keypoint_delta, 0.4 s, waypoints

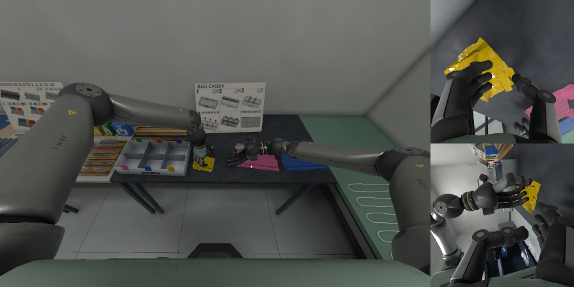R 61 555 422, -98 21 0, 21 98 0, 20, tips 0 27 111, 23 65 147, 0 65 147, -23 65 147. L -48 647 454, 13 98 13, 69 -19 70, 35, tips 0 27 145, 23 -25 147, 0 -26 146, -23 -26 147. Base. Head 0 49. Camera 1430, 0 75 66, 100 0 0

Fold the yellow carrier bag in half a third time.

R500500500500496501502505501t500500500i500501500m500501500r500501500 L499500494495499512501501496t500501500i500499501m500499501r500498501 B500500500 E501500
